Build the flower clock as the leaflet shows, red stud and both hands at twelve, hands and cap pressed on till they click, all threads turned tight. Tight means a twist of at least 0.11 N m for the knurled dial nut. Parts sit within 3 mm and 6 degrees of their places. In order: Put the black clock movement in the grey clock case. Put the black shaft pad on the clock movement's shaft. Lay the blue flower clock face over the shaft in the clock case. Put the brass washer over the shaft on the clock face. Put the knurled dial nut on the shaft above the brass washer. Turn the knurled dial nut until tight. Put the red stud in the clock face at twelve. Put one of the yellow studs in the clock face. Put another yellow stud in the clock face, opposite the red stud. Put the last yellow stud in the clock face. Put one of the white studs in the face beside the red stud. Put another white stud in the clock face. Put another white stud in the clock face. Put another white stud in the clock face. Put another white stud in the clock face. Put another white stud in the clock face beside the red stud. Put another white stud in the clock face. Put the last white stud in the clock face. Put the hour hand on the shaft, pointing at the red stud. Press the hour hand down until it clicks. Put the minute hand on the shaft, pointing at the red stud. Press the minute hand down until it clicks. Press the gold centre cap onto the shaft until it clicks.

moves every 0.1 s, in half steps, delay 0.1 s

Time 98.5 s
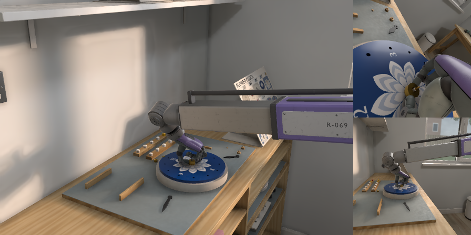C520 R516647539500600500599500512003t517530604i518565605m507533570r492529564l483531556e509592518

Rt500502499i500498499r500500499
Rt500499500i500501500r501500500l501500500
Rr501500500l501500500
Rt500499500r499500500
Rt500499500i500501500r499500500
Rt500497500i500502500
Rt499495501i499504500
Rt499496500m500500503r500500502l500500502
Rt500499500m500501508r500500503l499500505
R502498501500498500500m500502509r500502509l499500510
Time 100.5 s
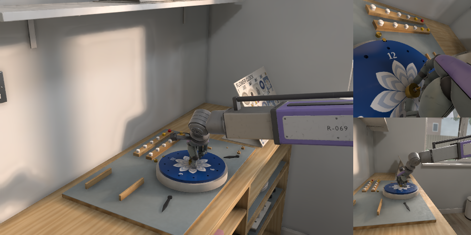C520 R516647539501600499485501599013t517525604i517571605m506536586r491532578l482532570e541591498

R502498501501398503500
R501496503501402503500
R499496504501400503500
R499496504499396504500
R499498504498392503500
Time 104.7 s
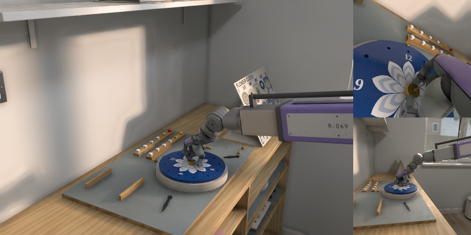C520 R517647540500600499451501587002t517530604i518564605m507532571r492528565l483531557e552591502

R499500497502618497500
R501500498502622497500
R501500498502622497500
R500500500502622497500
R498500499499622497500
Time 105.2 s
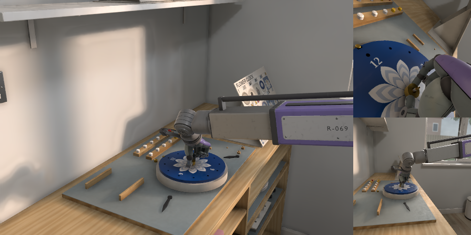C520 R517647539499600500549501587002t517530604i518564605m507532571r492528565l483531557e528592500

R498500499499622497500
R498500499498608496500
R499498502498564496500
R502498501
hold
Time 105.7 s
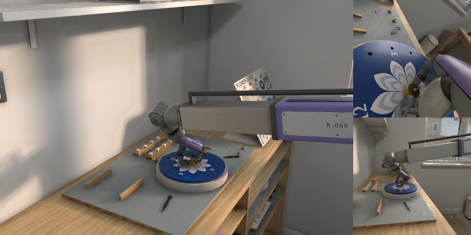C520 R516647539500600501599500513002t517531604i518564605m507532571r492528565l483531557e509592517

hold
Rt501504498i500495497m500500499
Rt500501499i500498499m500500499r500500499
Rt500499500i500501500m500500501r500500501
Rm500500501r499500500
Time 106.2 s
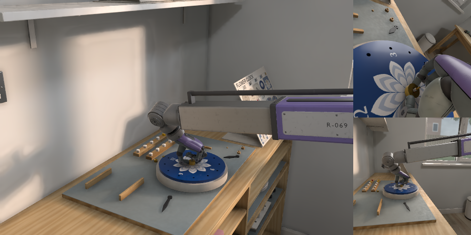C520 R516647539500600500599500512004t517530604i518565605m507532571r492528566l483531557e509593517

Rt500498500i500501500r500500499
Ri500501500r500500499
Rt500496501i500503500
Rt500495500i500505500m500501505r500500503l500500502
Rt500497500m500502509l500500508
Ri499502500m500502511r499502506l500500506
R502498501499490502500m500503509r500502506l500501509
R503498499499450502500m500503507r500501505l500501506
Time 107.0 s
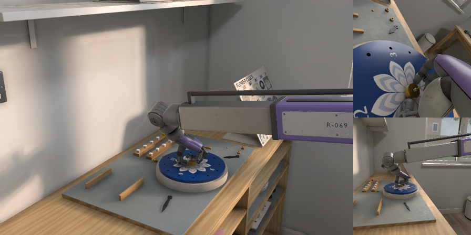C520 R516647539501600500599499512012t517525604i518571605m507533579r492529570l483531562e509593517

R504498501500410500500m500501503r500501504l499501504
R506498499502390501500m499501502r499501503l500501502
R504498501502384501500l500501502
R504498501502384501500m500501501l500501502
R503498502502384501500
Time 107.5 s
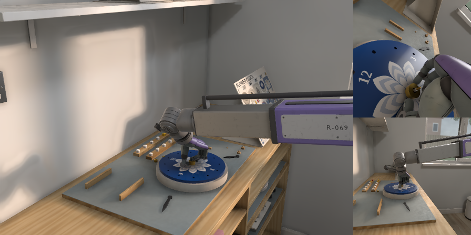C520 R516647539500600499566501575013t517525604i517571605m506536586r491531577l482532568e522592503

R503498502502384501500
R502498501501386503500l500500501
R503498502501392503500
R503498502501396503500
R502498501501400503500
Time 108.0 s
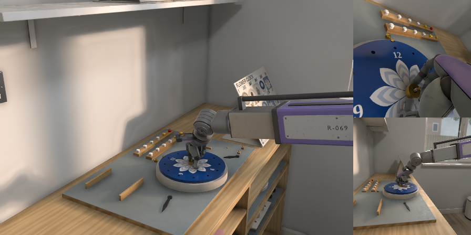C520 R517647539502600499470501596014t517525604i517571605m507536586r491531578l482532570e547591499

R501498503501404503500l501500501
R499498504499402504500
R499498504498396503500
R498498503498390503500
R499498502498386503500i500499500
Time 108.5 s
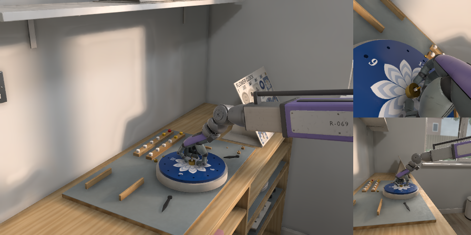C520 R516647540502600501407501537014t517525604i517571605m507536586r491531578l482532570e559591515

R499498502499386502500
R497498501499384502500
R497498501497384501500
R498498499496384499500i500501500
R499498497497384498500
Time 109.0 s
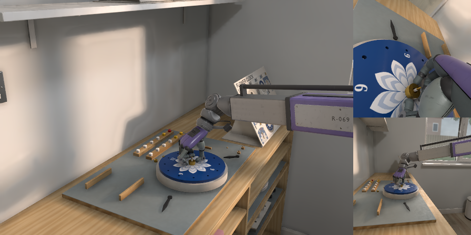C520 R516648540500600502420501440013t517525604i517570605m507536586r491531578l482532570e551592539

R499498497498384499500
R500496500498400499500
R500496500497444498500
hold
hold
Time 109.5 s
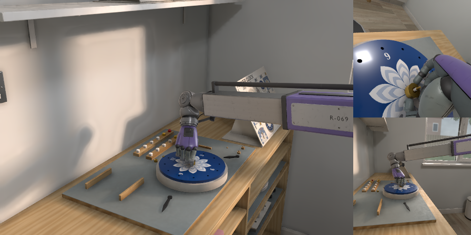C520 R515647540499600500493500400014t517525604i517571605m507536586r491531578l482532570e531593549

R501498498500498500500t500501499i500499500
Rt500505500i500496500
Rt500505500i500495500
Ri500495500
Rt500502500i501495500
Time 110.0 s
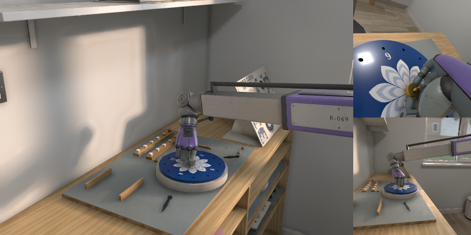C520 R515647540500600500495500400009t517528604i518567605m507536586r491531578l482532570e530593549

Rt500499500i500499500
Rt500499499i500498499m500499499
Rt501503498i501495497m500498496r501499496l501499497
R503498499500502500500t500505497i501493496
R503498499500520500500t500503499i501495498m500498496r500499496l502499496
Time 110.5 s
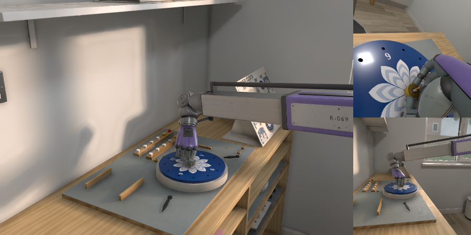C520 R515647539500600500495500400006t517529604i518565605m507536585r491531578l482532569e530593549

R503498499500542500500t500505498i501494497m500498496r500499496l502500496
R502498501500574500500m500498496r500499496l502500496
R503498502502602501500t500506498i501493497m500499496r500499496l501499496
R504498501502616501500t500505498i501492497m500499496r500499496l500499496
R504498501501620503500m500499496r500499496l500499496
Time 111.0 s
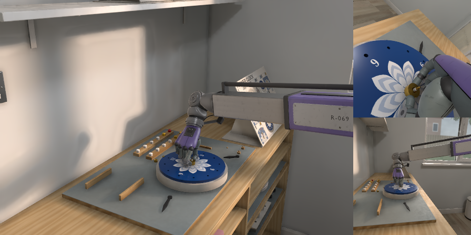C520 R515647540501600500448501415004t518530604i518565605m507533579r492530572l484531562e542592546

R504500501501622503500m500499496r500499496
R504500501502622501500m500499496r500499496l500501498
R506500499502622501500m500500497r500500496
R504500498502620501500
R504498498503612502500m500501498r500500497l500500499
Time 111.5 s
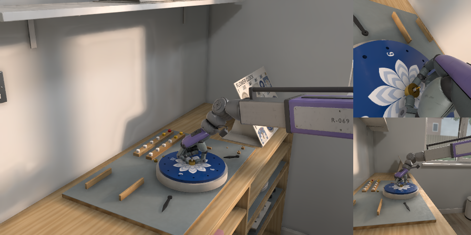C520 R516647540501600499400501506003t518530604i518564605m507532573r492528567l483531558e559592524

R502498497504602501500
R502500497503598499500
R501500498503598499500
R501498498503600499500
R501500498504608498500
